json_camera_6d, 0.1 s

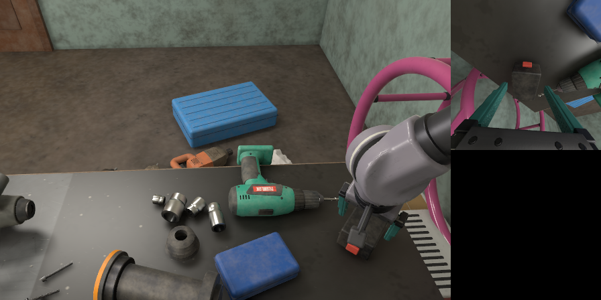R 268 138 673, 22 49 85, -79 -42 45, 80. Camera 1459, 1 -74 -68
{"arm": {"position": [0.268, 0.138, 0.673], "rotation": [-0.575, 0.765, -0.289, -0.788, -0.423, 0.448], "gripper": 0.080}}

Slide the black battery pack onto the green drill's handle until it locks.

{"arm": {"position": [0.269, 0.140, 0.675], "rotation": [-0.574, 0.766, -0.290, -0.788, -0.421, 0.448], "gripper": 0.080}}
